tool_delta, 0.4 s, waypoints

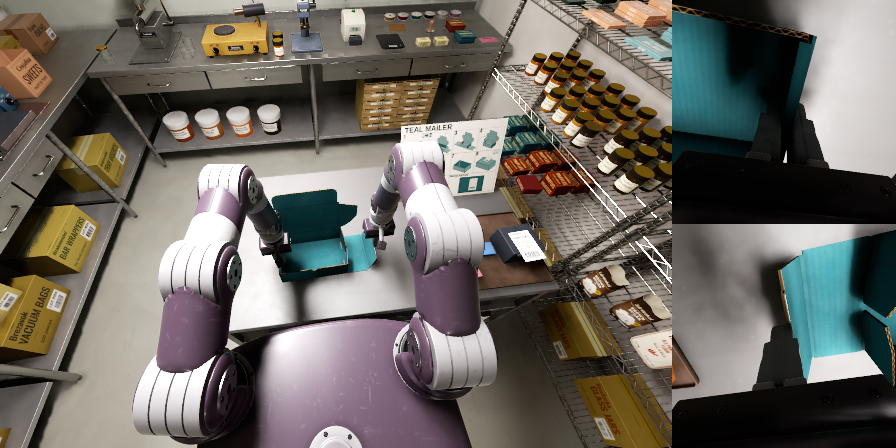R 138 831 481, 0 100 0, -99 0 -15, 0. L -194 854 430, 0 100 0, -99 0 -16, 13. Base. Head -8 56. Camera 901, 0 83 56, 100 0 0

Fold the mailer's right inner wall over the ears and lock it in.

R500514500499501501500 L500500504500500500487 B500500500 E503498
